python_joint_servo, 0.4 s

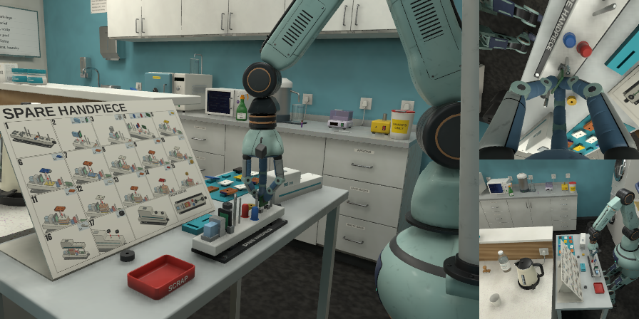R joints -15 10 129 -4 37 20, 322 90 70, -5 -2 -100, 100 -3 -5, 1, tips 0 -11 146, 6 4 146, -6 5 146. Torso joints 278. Base. Camera -75 800 327, 53 -82 -22, -83 -55 4
arm.servo_j([-0.266, 0.172, 2.247, -0.063, 0.651, 0.349])
arm.gripper.move(0.001)
arm.move_thumb(0.000, -0.011, 0.146)
arm.move_index(0.006, 0.004, 0.146)
arm.move_middle(-0.006, 0.005, 0.146)
torso.move(0.278)
base.move(0.000, 0.000, 0.000)

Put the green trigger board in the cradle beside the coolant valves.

arm.servo_j([-0.270, 0.188, 2.251, -0.069, 0.635, 0.363])
arm.gripper.move(0.000)
arm.move_thumb(0.000, -0.002, 0.142)
arm.move_index(-0.004, -0.002, 0.140)
arm.move_middle(0.004, -0.002, 0.140)
